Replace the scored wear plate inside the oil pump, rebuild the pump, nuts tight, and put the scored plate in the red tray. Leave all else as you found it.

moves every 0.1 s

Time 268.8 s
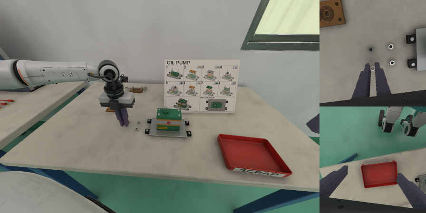C538 R594541278500600500408500540128e617494209 L458599339500600500600500494012e392524303 E524538

hold
L500500500
hold
L502499500500498500500
L509492500500489500500
L518484499500478500500
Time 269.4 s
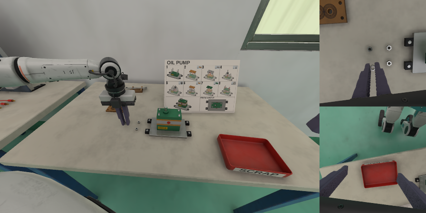C538 R594541278500600500408500540128e617494209 L461596339500600500600500506012e393522304 E524538

L528476498500468500500e522479511
L535470498500461500500e528474512
L538468499500458500500e530474511
L539469498499456499500e533475510
L539469498500456499500e534474507
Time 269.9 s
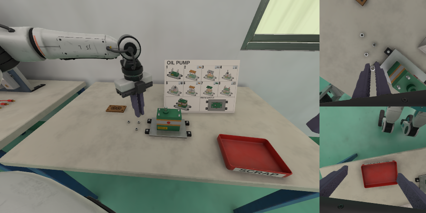C538 R594541278500600500408500540128e617493209 L478581338500600500573500568012e409509310 E524538

L539470498500457500500e535475504
L537474498500460500500e534478502
L533479498500464499500e531482500
L527487499500471499500
L520496499500479499500
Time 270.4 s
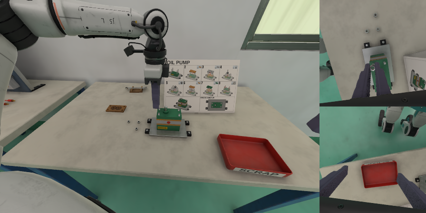C538 R594541278500600500408500540128e617493209 L498568337500600500507500600012e427498312 E524538

L511500500500488500500
hold
hold
hold
hold
hold
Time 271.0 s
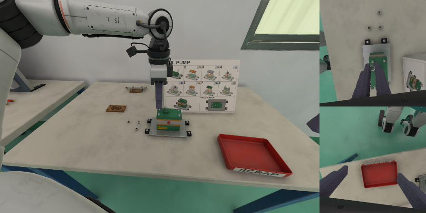C538 R594541278500600500408500540128e617493209 L500568337500600500500500600012e429497312 E524538

L499512499500495500500
L499524499500492500500
L499525500500494500500
L500518500500502499500
L500510500500523499500
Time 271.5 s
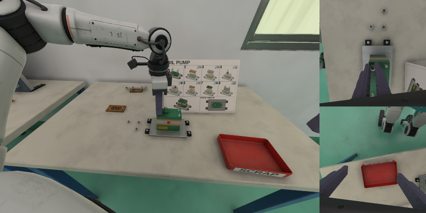C538 R594541278500600500408500540128e617493209 L500578337500600500494500600012e429500313 E524538

L500503500500544500500
L500503500500553500500
L500503499500555500500e498508504
L500503499500556500500
L500503499500556500500
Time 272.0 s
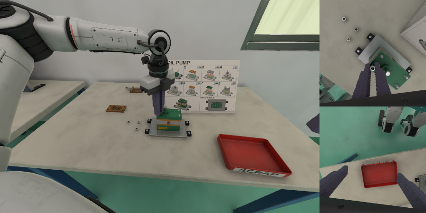C538 R594541278500600500408500540128e617494209 L500578337500600500578500562012e428505316 E524538

L500502499500555500500
L500502499500555500500
L500502499500556500500e499507503
L500501499500556500500
L500501499500555500500
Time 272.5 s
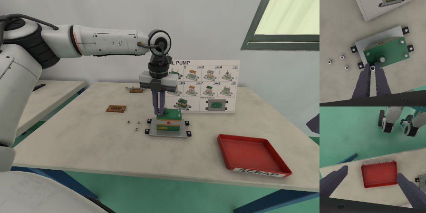C538 R594541278500600500408500540128e617494209 L500578337500600500593500463012e427510318 E524538

L500501499500555500500
L500501499500556500500
L500501499500556500500e499506502
L500501499500556500500
L499501499499555500500
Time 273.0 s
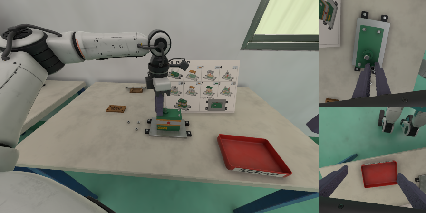C538 R594541278500600500408500540128e617494209 L500579337500600500513500401012e427514319 E524538

L499501499499555500500
L499501499500555500500e500504501
L499501499500555500500
L499501499500555501500
L499501499500555501500
